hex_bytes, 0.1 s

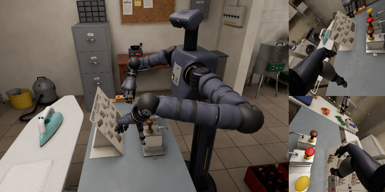R -87 540 1001, 0 100 -1, -33 -1 -94, 45, tips 15 16 124, 23 77 126, 6 77 125, -10 40 66, -21 39 59. L -55 495 609, 0 100 0, 70 0 -71, 96, tips 15 12 123, 21 -106 124, 4 -106 125, -13 -107 122, -28 -104 102. Base. Camera 807, -1 46 89, 100 2 0

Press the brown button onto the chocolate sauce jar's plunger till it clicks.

7297007D280E80681187D800800800800800800800800800800800800800800800800800800800800800000800800800800800800800800800800800800800800800800800800
